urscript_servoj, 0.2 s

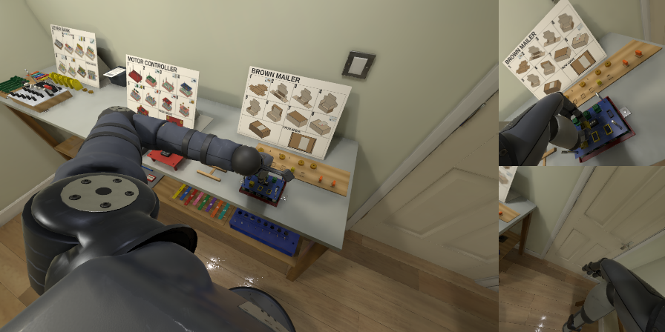R joints -8 65 54 127 79 -105 16, 357 -452 331, 0 0 -100, 100 0 0, 96, tips 15 -12 123, 21 106 124, 4 106 125, -13 107 122, -28 104 102. L joints 56 65 -82 132 27 -80 88, 443 249 90, 1 1 -100, -97 -25 -1, 3, tips 15 -34 124, 16 -58 125, 7 -45 63, -11 -42 56, -22 -42 51. Torso joints 735. Base. Head 38 50. Camera 110 47 621, 50 40 -77, 62 -78 0
servoj([-0.1417, 1.1285, 0.9392, 2.2121, 1.3802, -1.8324, 0.2775]) # right
rq_move(0) # right
set_thumb([0.015, -0.012, 0.123]) # right
set_index([0.021, 0.106, 0.124]) # right
set_middle([0.004, 0.106, 0.125]) # right
set_ring([-0.013, 0.107, 0.122]) # right
set_little([-0.028, 0.104, 0.102]) # right
servoj([0.9836, 1.1273, -1.4247, 2.3054, 0.4663, -1.3979, 1.5326]) # left
rq_move(248) # left
set_thumb([0.015, -0.034, 0.124]) # left
set_index([0.016, -0.058, 0.125]) # left
set_middle([0.007, -0.045, 0.063]) # left
set_ring([-0.011, -0.042, 0.056]) # left
set_little([-0.022, -0.042, 0.051]) # left
set_torso([0.735])
set_base([0.000, 0.000, 0.0000])
set_head([0.6698, 0.8801])

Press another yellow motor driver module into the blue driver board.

servoj([-0.1416, 1.1299, 0.9362, 2.2112, 1.3790, -1.8297, 0.2779]) # right
servoj([0.9331, 1.1302, -1.4464, 2.3101, 0.4075, -1.3845, 1.5642]) # left
rq_move(255) # left
set_thumb([0.016, -0.045, 0.121]) # left
set_index([0.018, -0.047, 0.121]) # left
set_middle([0.007, -0.045, 0.062]) # left
set_ring([-0.011, -0.043, 0.056]) # left
set_base([0.000, 0.000, 0.0004])
set_head([0.6670, 0.8802])
